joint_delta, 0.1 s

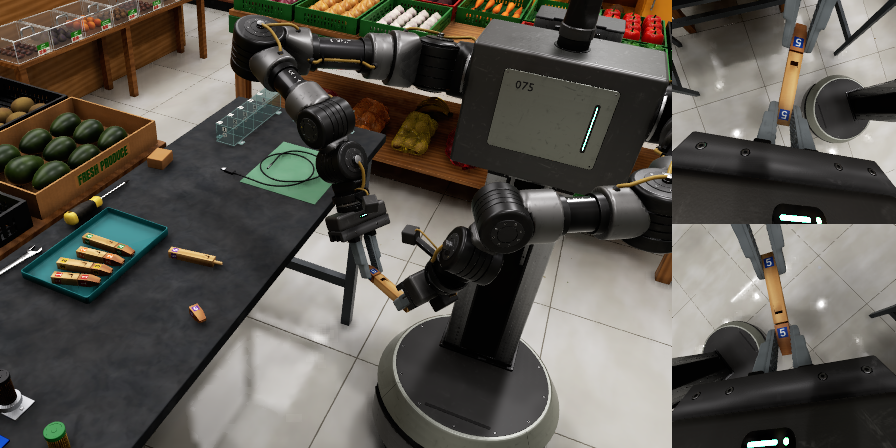R joints 103 58 -115 129 -42 -7 -84, 465 -228 118, 26 47 -84, 87 -50 -1, 18. L joints 90 -7 -94 62 -65 25 -136, 513 -142 116, -25 -45 -86, -87 50 0, 17. Torso joints 698. Camera 1297 1 843, -76 -28 -59, -39 92 7

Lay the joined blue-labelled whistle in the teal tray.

R501501499500497500501482 L503497494494497506493523
